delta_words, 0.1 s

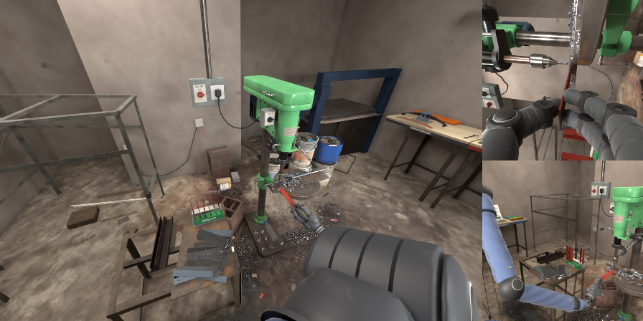R 349 890 844, -55 -14 83, -7 99 13, 0, tips 0 -10 176, 15 9 178, -15 9 177. Base. Head -45 32. Camera 1084, 0 53 85, 100 0 0

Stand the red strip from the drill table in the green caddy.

R right 9 up 7 near 38 tipleft 1t500528483i500477488m500479490 B500500500 E501500
